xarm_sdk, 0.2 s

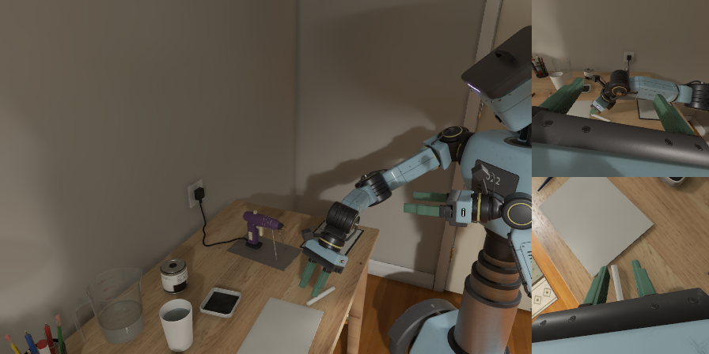R 655 -24 42, 53 18 -83, 32 -95 0, 36. L 431 68 301, 66 -74 -13, -75 -63 -18, 110. Camera 1012 715 722, -29 -87 -40, -95 32 -3
right.set_servo_cartesian([654.8, -23.9, 41.8, -179.9, -33.9, 18.6])
right.set_gripper_position(278)
left.set_servo_cartesian([430.7, 68.2, 300.9, -125.5, -77.0, -103.8])
left.set_gripper_position(850)

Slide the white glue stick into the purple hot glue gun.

right.set_servo_cartesian([655.0, -20.3, 39.1, -179.9, -33.9, 19.0])
left.set_servo_cartesian([430.7, 68.0, 300.8, -125.5, -77.0, -103.7])
